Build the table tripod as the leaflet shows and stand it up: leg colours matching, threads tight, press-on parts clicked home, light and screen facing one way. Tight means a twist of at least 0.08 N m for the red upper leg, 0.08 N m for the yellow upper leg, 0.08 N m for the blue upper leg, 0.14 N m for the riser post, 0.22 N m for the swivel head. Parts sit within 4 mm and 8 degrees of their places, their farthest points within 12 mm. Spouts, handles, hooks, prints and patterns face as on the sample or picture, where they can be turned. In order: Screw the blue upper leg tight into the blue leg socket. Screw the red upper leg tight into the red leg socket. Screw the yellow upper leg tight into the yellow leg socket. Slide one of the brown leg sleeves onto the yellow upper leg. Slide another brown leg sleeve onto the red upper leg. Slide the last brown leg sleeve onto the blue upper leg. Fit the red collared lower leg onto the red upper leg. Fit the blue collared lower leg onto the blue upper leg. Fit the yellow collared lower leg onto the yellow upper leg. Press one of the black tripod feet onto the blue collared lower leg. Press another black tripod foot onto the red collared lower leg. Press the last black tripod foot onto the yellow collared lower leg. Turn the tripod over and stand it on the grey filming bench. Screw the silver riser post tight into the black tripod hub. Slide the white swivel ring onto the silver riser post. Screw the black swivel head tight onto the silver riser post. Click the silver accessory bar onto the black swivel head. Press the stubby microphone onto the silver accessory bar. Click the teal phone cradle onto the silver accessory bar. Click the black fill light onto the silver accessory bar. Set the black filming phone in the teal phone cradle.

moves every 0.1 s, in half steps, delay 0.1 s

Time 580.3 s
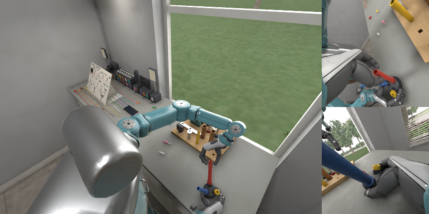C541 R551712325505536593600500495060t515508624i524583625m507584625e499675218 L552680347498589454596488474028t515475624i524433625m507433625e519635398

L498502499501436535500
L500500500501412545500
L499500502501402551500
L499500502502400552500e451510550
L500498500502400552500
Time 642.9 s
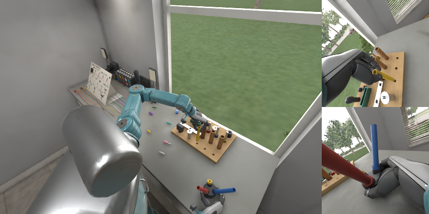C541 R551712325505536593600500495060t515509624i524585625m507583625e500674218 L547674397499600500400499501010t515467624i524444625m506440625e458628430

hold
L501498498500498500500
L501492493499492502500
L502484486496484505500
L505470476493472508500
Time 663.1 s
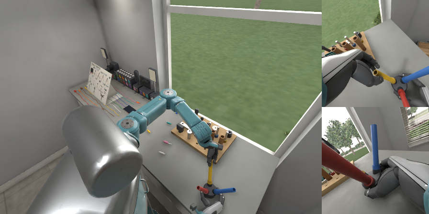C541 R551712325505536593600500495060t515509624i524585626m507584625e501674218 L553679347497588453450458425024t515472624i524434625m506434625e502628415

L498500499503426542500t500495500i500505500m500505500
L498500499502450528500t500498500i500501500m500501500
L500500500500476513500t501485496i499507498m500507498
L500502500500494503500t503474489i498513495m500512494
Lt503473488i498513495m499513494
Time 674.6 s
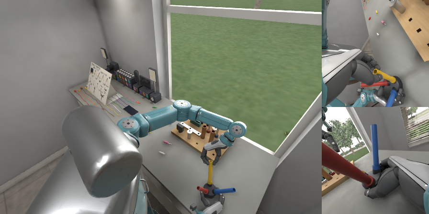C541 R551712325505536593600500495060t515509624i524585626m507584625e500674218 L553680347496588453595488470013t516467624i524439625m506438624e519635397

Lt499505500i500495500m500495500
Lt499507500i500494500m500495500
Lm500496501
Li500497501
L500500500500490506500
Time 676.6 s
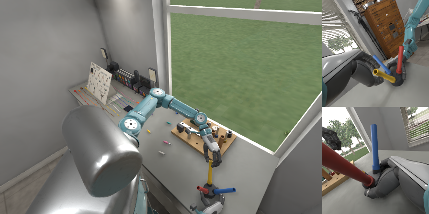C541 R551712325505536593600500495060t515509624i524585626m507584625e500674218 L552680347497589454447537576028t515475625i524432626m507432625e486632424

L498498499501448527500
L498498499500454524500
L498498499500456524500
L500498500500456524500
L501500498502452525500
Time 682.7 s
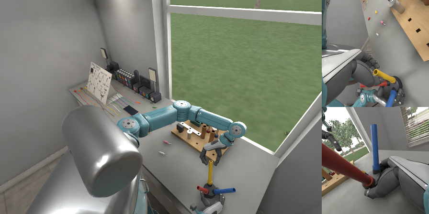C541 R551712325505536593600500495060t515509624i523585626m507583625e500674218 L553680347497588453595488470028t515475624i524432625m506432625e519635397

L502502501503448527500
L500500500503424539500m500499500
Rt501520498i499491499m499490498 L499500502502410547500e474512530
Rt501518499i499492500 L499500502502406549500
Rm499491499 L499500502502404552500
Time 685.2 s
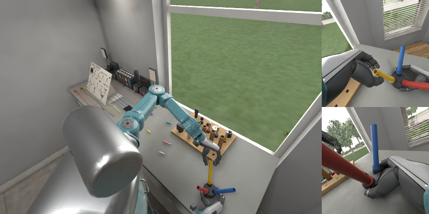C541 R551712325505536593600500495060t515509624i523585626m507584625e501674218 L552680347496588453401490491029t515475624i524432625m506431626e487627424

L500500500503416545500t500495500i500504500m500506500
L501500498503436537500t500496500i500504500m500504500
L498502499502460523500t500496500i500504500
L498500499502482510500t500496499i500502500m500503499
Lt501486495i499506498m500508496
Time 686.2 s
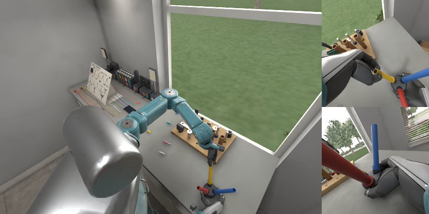C541 R551712325505536593600500495060t515509624i523585626m507584625e501674218 L553680346497588453443460428011t516466623i523440624m506440625e504627414

L499500502496578459500
L499500502495590451500t500484495i499507498m500508497
L497500500496594449500t500483494i499508498m500509496
L497500500497584455500t500481493i499509497m500510495
L500500500496568465500t500483493
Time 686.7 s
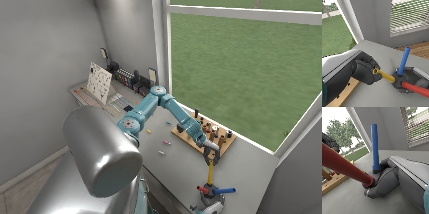C541 R551712325505536593600500494060t515509624i523585626m507584625e501674218 L552680347496588453401489487009t517464623i524440625m506441625e486628425

L500500500496558470500t499485494i499508497m500509496
L500500500496552470500t497493498i499504499m500505498
L500502500497548473500t496494498i499504499
L500502500498546475500t495494498m500504499
L500500500500546476500i499504499
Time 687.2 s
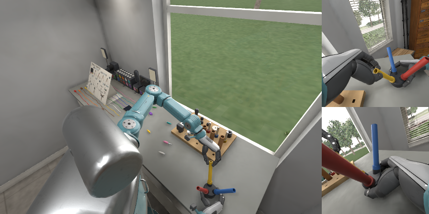C541 R551712325505536593600500495060t515509624i524585626m507584625e501674218 L552680347496588453410517540009t518465623i524439625m506442625e480628427

L500500500500546476500t497495499i499504499m500501500
L498500499498554472500i499504499
L498500499496564468500i499505499e525534487
L500500497496570462500t500496499i499504499
L498502499495580456500t500497499i500504499m501499501
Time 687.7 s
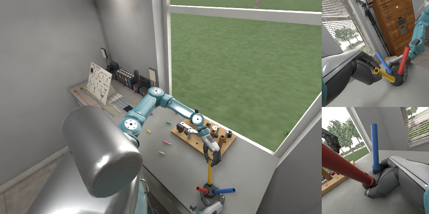C541 R551711325505536593600500495060t514509624i524585626m507584625e501674218 L552680347496589454439534571009t514465624i524438625m506444624e484632425

L500500500496590452500t500498499i500503499
L500500500496596449500t500499500
L500502500498596448500e578522443
L498502499498596448500
L500500500498592451500t500499500i500501500
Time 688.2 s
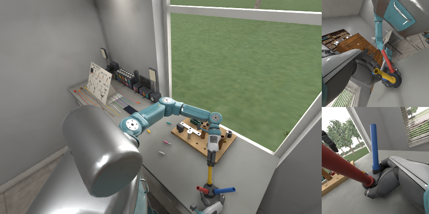C541 R551712325505536593600500495060t514509624i524585626m507584625e501674218 L553680347497588453534546582011t514467624i524439625m507442626e501642414

L500500500500576460500
L499500502501554472500t500500499i500499500m500499500
Rt502521498m499489498 L499500502500528484500t500501500i500498500
L500502503501510496500t500502500i500497500m500498500
Lt500502500i500497500m500497500
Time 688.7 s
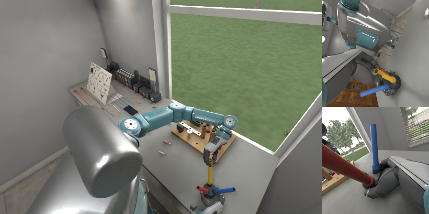C541 R551712325505536593600500495060t514509624i524585626m507584625e501674218 L553680347497588453585528546013t514468624i524439625m507441626e513643403

L500500500t500506500i500494500m500492500
Ri500490499 Lt501505500m500490499
Rt502522497 Li500497500m500493499
Lm500498500
Rt502521498 Lt501504500i500496500m500497500
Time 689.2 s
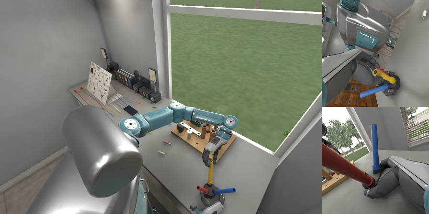C541 R551712325505536593600500495060t515509624i524585625m507583625e500674218 L553680347496588453586527544028t514474624i524432625m507431625e513643402

Lt500509500i500492500m500493500
Rt501519498i499492500m499490498 Lt500508500
hold
Rm499491499
hold
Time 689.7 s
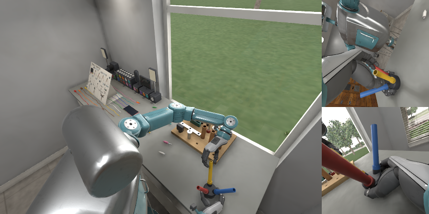C541 R551712325505536593600500495060t515509624i524585625m506583625e500674218 L553680347496588453586527544043t515482624i524424625m507424625e513643402

L500494503e499490504
Rt502520498i500491500m500490499 L499486507
L504476511502502494500
L507466517506504490500
L514454515514510481500
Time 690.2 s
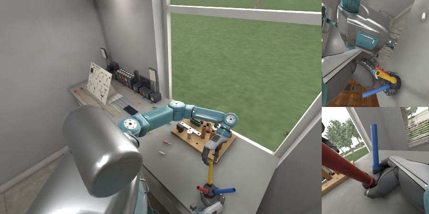C541 R551712325505536593600500495060t515509624i524585626m507584625e500674218 L553677349498589454587524544044t515483624i524424625m507424625e513641403

Rt501521498i499490499m499489498 L522448511526518467500
L530444502536526452500
L536442494544532440500e520442486
L540438487546536431500e516428487
L540436479547538427500e513434485
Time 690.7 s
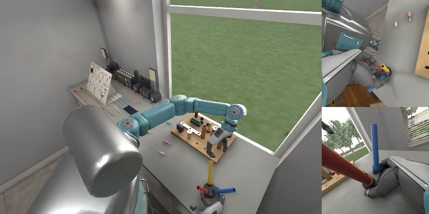C541 R551712325505536593600500495060t515509624i524585625m506583625e500674218 L562662351530593480594475523044t515483624i524424625m507424625e516629402

L536444470546538426500e510450485
L534460463543538426500
Rt501520498i500491500m500490499 L533488468541540425500
L532516478543538426500
L525540492544536427500
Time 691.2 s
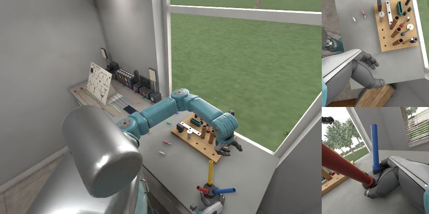C541 R551712325505536593600500495060t515509624i524585625m507583625e500674218 L574651344581558492554421471044t515483624i524424625m507424625e519618399

L516552506546534429500
L501552514546534431500
L481540516545532433500
L464528514542532436500
L452514509537532442500
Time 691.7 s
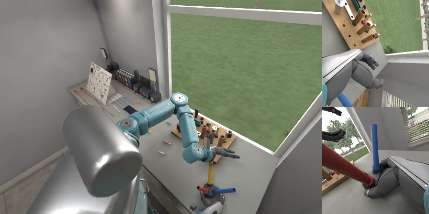C541 R551712325505536593600500495060t515509624i524585626m507583625e500674218 L574661345597505475486430430044t515483624i524424625m507424625e515628403

L446504504533528449500
L453496499523520461500
L466494497514514475500
L483496498
L494500500501502496500
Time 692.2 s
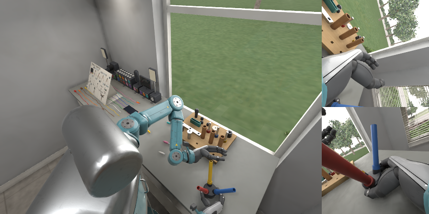C541 R551712325505536593600500495060t515509624i524585626m507584625e500674218 L562661344587480455451458424044t515483624i524424625m507424625e509635409

hold
hold
Rt502521498i499490500m500490498 L501498498t501500500i500499500
Lt518492500i500488500m500494502
Lt543471492i501467495m500474503
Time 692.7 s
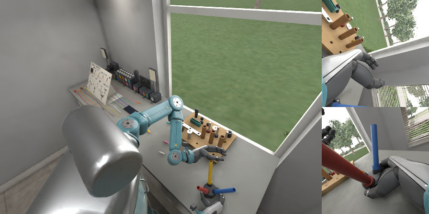C541 R551712325505536593600500495060t515509624i524585626m507583625e500674218 L562661344587479455450458424044t516483624i524423625m507424625e509636409

Lt551449476i502450484m499450495
Lt533436460i502449474m498437480
Lt501439456i501466477m498452476
Lt485460471m498475482
Lt491484486m499492492
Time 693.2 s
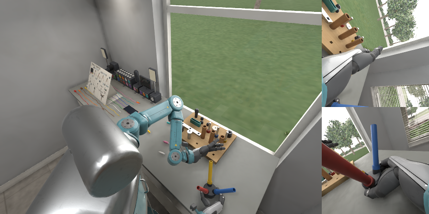C541 R551712325505536593600500495060t515509624i524585626m507583625e500674218 L562661344587479455450458424041t571415587i527362603m505356612e509635409

Lt498497497i499509506m500502501
Lt503502502i498532515m500523513
Lt503504504i497551510m500548514
Lt502505505i498548499m500557503
Lt500502502i499527494m500539496
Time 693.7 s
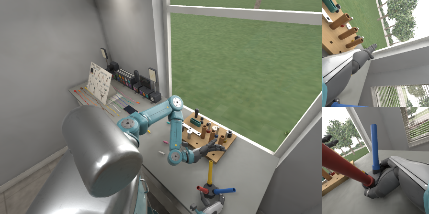C541 R551712325505536593600500495060t515509624i524585626m507583625e500674218 L562661344587479455450458424000t564402577i524401612m505386619e509635409

Lt500502502i500510495
Li500504498m500507496
hold
Rt502523497i499490499m499489498 L500502500i499510495m500512493
Rt502525497i499489499m499488498 L500510494i499513492m500515492
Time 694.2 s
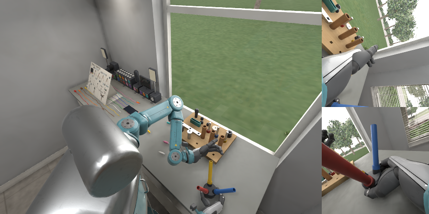C541 R551712325505536593600500495060t515509624i524585626m507583625e500674218 L562661344587479455450458424000t564404580i523420605m505416611e509635409

L499522489i499512492m500514492
Rt502524497 L500536482i500511491m500512491e506538484
L500548476i500510491m500510490e507550477
Rt502522497i499490499m500489498 L499554473i500508490m500509489
L502550476i500507490m500508489
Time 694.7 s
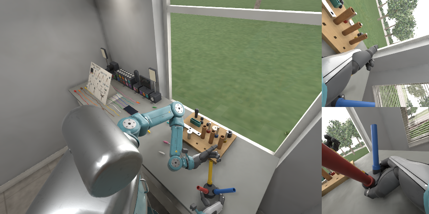C541 R551712325505536593600500495060t515509624i524585626m507583625e500674218 L562668341587479455450458424000t564404580i523438592m505436598e510643405

Rt501521498i499491500 L509538481i500506490m500507489
Rt501520498m500490499 L512526489i500506490m501507488
Rt501519499i499492500m500491499 L514516493i500506489m500507488
Rt501519498 L510508498i500499502m500506488
Rt501521498i499491499m499490498 L506502500i500500499m500500499
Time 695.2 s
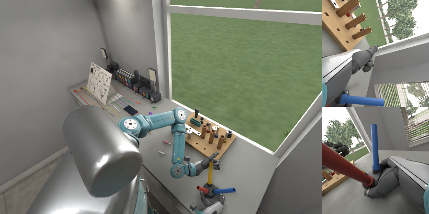C541 R551712325505536593600500495060t515509624i524585626m507583625e500674218 L565678336587479455450458424000t564404580i522449574m505449577e513649399

Rt501524497i499489499m499488498 Lt499499500i500500498m500500498
Rt501525497 Lt497498499i500501496m500500497
Rt501524497 Lt496498499i500501495
Rt501523497m500489498 Li500501494m500500494
Lt496499499i500501494m500500494
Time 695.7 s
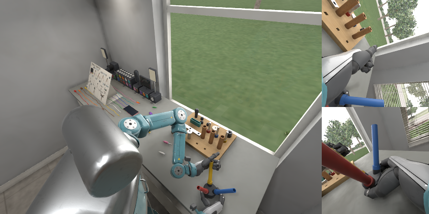C541 R551712325505536593600500494060t515509624i523585625m506583625e500674218 L565678336587479455450458424000t561402579i523449572m505450571e513649399

Rt501522497i499490499 Lt496498499i500500494m500500493
Rt501521498 Lt496498499i500500494m500499494
Ri500491500m500490499 Lt497499499i500499494m500499494
Li501499494m500498494
Rt500520498m500491499 Lt498500500i501499495m500498494
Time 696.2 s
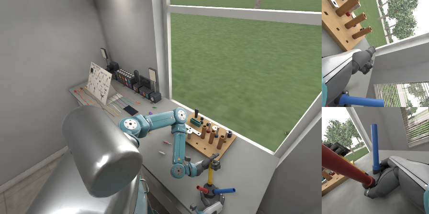C541 R551712325505536593600500494060t515509624i524585625m507583625e500674218 L565678336587479455450458424000t555400578i522450564m505451563e513649399

Li501499495m500498494
Rt501521497m500490498 Li500498495m500498494
Li500498495m500498494
Li500498495m500498494
Li500498495m500498494
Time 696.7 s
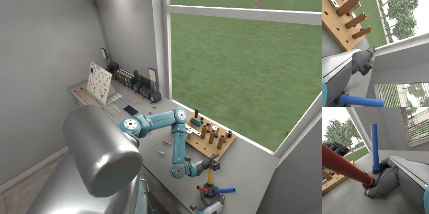C541 R551712325505536593600500494060t515509624i524585626m507583625e500674218 L565678336587479455451458424000t554400578i523452560m505452560e513649399

Li500498495m500497494
Rt500519498 Lm500497494
Rt500518499i499492500m499491499 Lm500497494
L498502499501502498500
Rt501517499 L497500497501508496500
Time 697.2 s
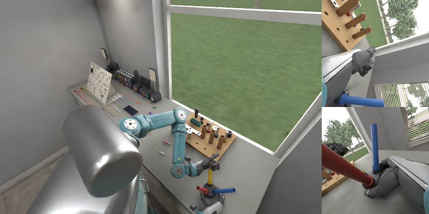C541 R551712325505536593600500494060t515508624i524585626m507583625e500674218 L565678336587479455450458424000t554400578i523453558m505454555e513649399

Rt501521498i499491499m500490498 L495498496501514493500
Rt501524497i499490499m500489498 L491498495500522487500
Rt502525497i499489499m500488498 L487496494499528483500
L485496493499534483500e473496532
Rt502523497i499490499m499489498 L485498493500536482500e468496534
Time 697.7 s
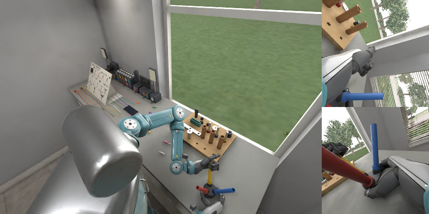C541 R551712325505536593600500494060t515509624i524584625m507583625e500674218 L563676334575471440434463435000t554400578i523453558m505454555e511647403

L484498494500536482500e470496529
Rt501522498i499491500m499490499 L483498496500534482500e468500528
Rt501521498i499492500m500491499 L484498497499534480500
Rt501520498 L486498498499532483500
L489500498499524489500
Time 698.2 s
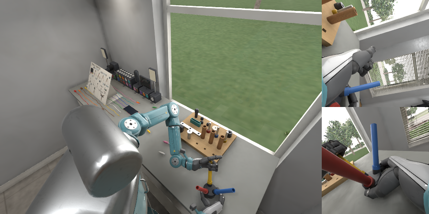C541 R551712325506536593600500494060t515509624i524585625m507583625e500674218 L558675332551461423414474456000t554400578i523454558m505455555e503646410

Rt502521498 L493500499499516492500
Le493504505
hold
hold
Li501497495m500496494
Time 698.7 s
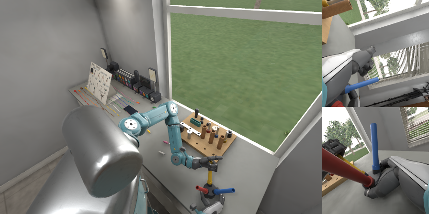C541 R551712325506536593600499494060t515509624i524585625m507583625e500674218 L556675331539459418408479468000t554400578i523454558m505455555e502646412

Lt501500500i500499498m500499498
Lt505501501i500498515m500500517
Lt509503502i499488530m500487537
Lt509504502i500484532m500479542
Li500484522m500480529
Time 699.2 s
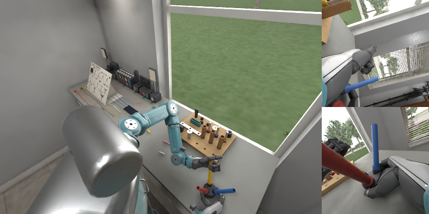C541 R551712325505536593600500494060t515509624i524585626m507583625e500674218 L556675332538459417408479468000t559402579i523453572m505456571e501646412

Lt502501500i500489511m500487513
Rt501522497i499490499m499490498 Li500494504
hold
Lm500499500
hold
Rt501520498i499491500m500491499 L499500502
Rt501519498i499492500 L496500502
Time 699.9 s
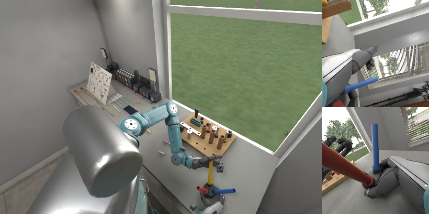C541 R551712325505536593600500495060t515509624i524585625m506583625e501674218 L556675332538458418408479468000t564404580i522435595m505434601e502646412

Rt500518498m500492499 L492496506
Ri499492500 L490492512
Rm500491499 L489480519
Rt501519499 L492464525
Rt501520498i499491500m500490499 L495450530
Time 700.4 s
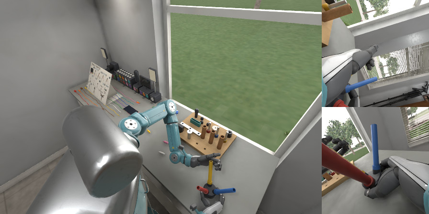C541 R551712325505536593600500495060t515509624i523585626m507583625e501674218 L554673334538458418408479468000t564404580i522435595m505434600e499644414

Rt501521498 L499442531
Rt501522497i499490499m500489498 L502450528
Rt501524497i499489499m500488498 L501464520
Rt501525497 L501480511
Rt501523497 L502492504
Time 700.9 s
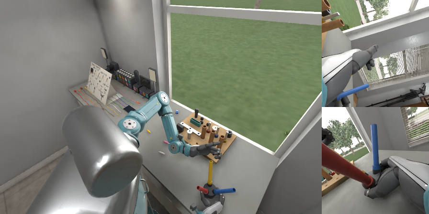C541 R551712325505536593600500495060t515509624i523585626m507583625e501674218 L553660341538458417408479468000t564404580i522435595m505434600e489636422

Rt501522497i499490499m499489498 L500498500
Rt501521498
Rt501520498i499491500m500490499
Lt503503502i500500504
Lt512524516i500493518m500496506
Lt505556535i500476529m500483518
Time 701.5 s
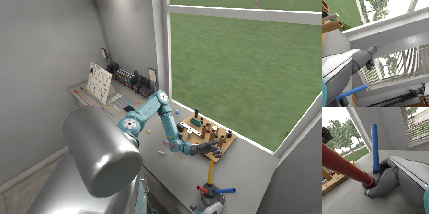C541 R551712325505536593600500495060t515509624i523585626m507583625e501674218 L553659342538458418408479468000t566406581i522435598m505434601e488635423

Lt475582541i501467523m501469522
Lt447583528i501471509m501469515
Lt451556511
Lt471530499i501492499m501489502
hold
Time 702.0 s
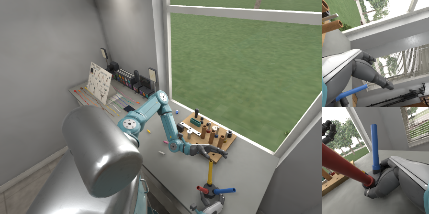C541 R551712325505536593600500495060t515509624i523585626m507583625e501674218 L553659342538458418408479468092t526505625i523397625m506398624e488635423

Lt492505499
Rt501522497i500490499m499489498 Lt494499500i500501501m500501500
L503496505494498500500t496493501i500506501m500507500
L507490514486496498500t499487501i500512501m500512500
L509480526472494499500t500487501i500513500m500512500
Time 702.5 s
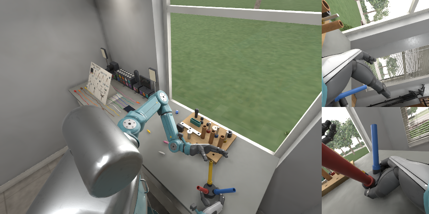C541 R551712325505536593600500495060t515509624i524585625m507583625e501674218 L554658343539456419408478468094t515509624i524400626m506399625e488635423

Rt501520498i499491500m500490498 L512472542456490499500i500510500m500512500e510504495
Rt501518499i499492500m500491499 L514466560439486497500i500510500m500512500e515506492
L517460575425484496500t499497498i500511500m500512500
Rt501517499 L516464588413484494500t499492499i500511500m500512500
Rt501520498i499491500 L514470597408484490500t500490500i500504500m500505500
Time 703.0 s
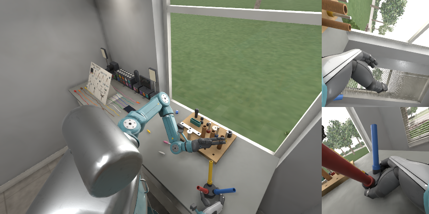C541 R551712325505536593600500495060t515509624i524585626m507583625e500674218 L558648359544421457410465473062t515495625i524419626m506418625e490637421

Rt501523497i499490499m500489498 L510480601407484488500t500489500i500505500m500505500
Rt501524497i499489499m500488498 L506490606405484487500t500499500i500503500m500502500e507506495
L502500608407484483500t500496499i500506499m500505499e505502497
L501510606406484480500t500497500i500501500m500501500e503496500
Rt501522497i499490499m499489498 L499522605406484477500t500495500
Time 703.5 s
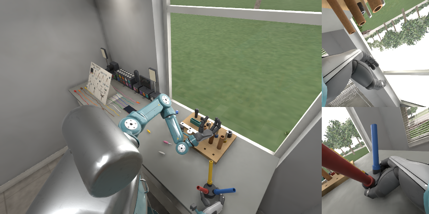C541 R551712325505536593600500495060t515509624i524585625m507583625e501674218 L559644388535412531408461492046t515486624i524425625m506425625e492640420

L496530602409484474500t500496500i500501500m500501500
Rt501521498i499491500 L494538595410482473500t501491499i500505499m500505499
Rt501520498m500490499 L492542588410482470500t500499500i500499500m500499500
Rt501519498 L492544577410480470500i500498500m500498500
L491546566411480468500
